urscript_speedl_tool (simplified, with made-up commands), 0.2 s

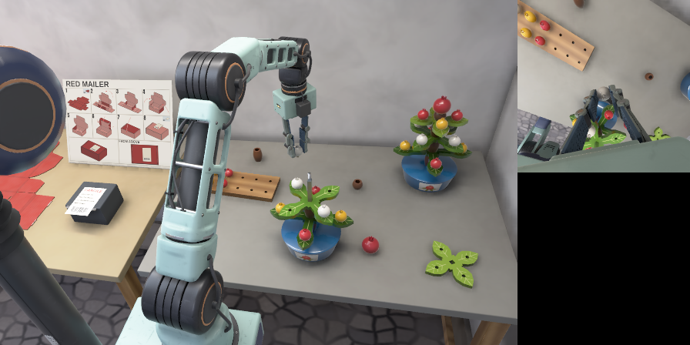R 39 682 904, 0 100 1, 88 -1 47, 27. Base. Camera 890, -6 64 76, 99 10 0

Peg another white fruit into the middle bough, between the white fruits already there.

speedl(in_tool([-0.232, 0.032, -0.063, 0.00, 0.00, 0.00]), a=5)
rq_move(218)
set_base([0.000, 0.000, 0.00])
